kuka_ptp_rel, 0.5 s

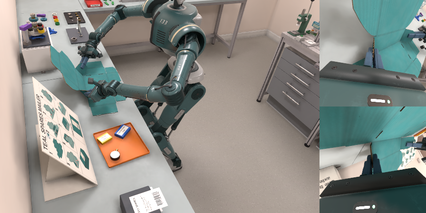R joints 56 56 -78 103 -102 20 6, 534 -138 52, 54 66 -52, -64 73 26, 4. L joints 63 55 -85 101 -99 19 6, 540 129 53, 52 -67 -53, -65 -71 26, 4. Torso joints 355. Base. Camera 641 1271 915, -32 -70 -64, -93 35 8

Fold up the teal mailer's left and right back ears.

R: PTP_REL {A1 -5.14, A2 -6.04, A3 13.26, A4 -16.28, A5 34.60, A6 23.75, A7 -56.61}
R: GRIP(0.0)
L: PTP_REL {A1 -8.72, A2 -6.28, A3 17.74, A4 -16.84, A5 32.77, A6 26.45, A7 -56.83}
L: GRIP(0.4)
